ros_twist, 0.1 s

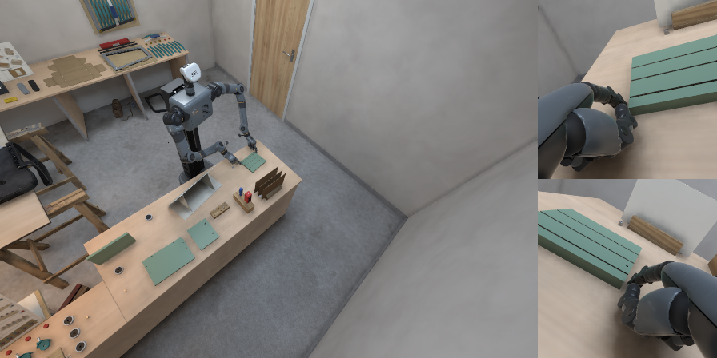R 388 78 -6, 22 20 -96, 97 -12 20, 0, tips 35 77 95, 30 110 120, 6 40 65, -13 37 60. L 419 297 -2, 16 -30 -94, -98 -20 -10, 0, tips 36 -77 95, 30 -111 120, 6 -40 65, -13 -38 59. Base. Camera 1153 -947 1700, -20 52 -83, 84 53 13

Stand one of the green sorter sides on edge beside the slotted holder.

right_twist: {linear: {x: 0.002, y: 0.025, z: 0.000}, angular: {x: 0.00, y: 0.00, z: 0.00}}
right_gripper: {position: 0.000}
right_thumb: {thumb_x: 0.000, thumb_y: 0.000, thumb_z: 0.000}
right_index: {index_x: 0.000, index_y: 0.000, index_z: 0.000}
right_middle: {middle_x: 0.000, middle_y: 0.000, middle_z: 0.000}
right_ring: {ring_x: 0.000, ring_y: 0.000, ring_z: 0.000}
left_twist: {linear: {x: -0.007, y: -0.022, z: 0.001}, angular: {x: 0.00, y: 0.00, z: 0.00}}
left_gripper: {position: 0.000}
left_thumb: {thumb_x: 0.000, thumb_y: 0.000, thumb_z: 0.000}
left_index: {index_x: 0.000, index_y: 0.000, index_z: 0.000}
left_middle: {middle_x: 0.000, middle_y: 0.000, middle_z: 0.000}
left_ring: {ring_x: 0.000, ring_y: 0.000, ring_z: 0.000}
cmd_vel: {linear: {x: 0.000, y: 0.000}, angular: {z: 0.00}}
